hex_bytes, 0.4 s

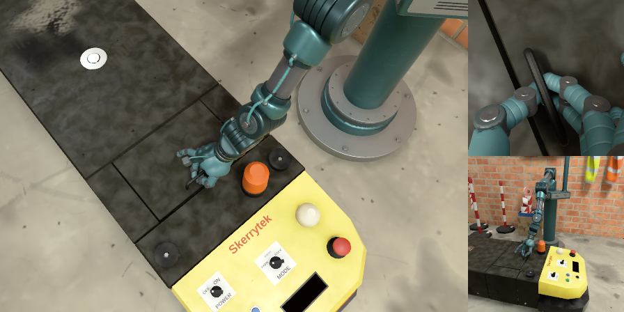R -75 1025 377, -48 87 -12, -35 -7 93, 0, tips 0 -8 144, 35 78 145, 12 3 145, -12 2 143, -35 82 143. Camera 1350, 2 92 39, 100 -3 0

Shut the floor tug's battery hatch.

7E3802836800800800FFF8007C782C8008008008008087FE8007F67F380081C7F8
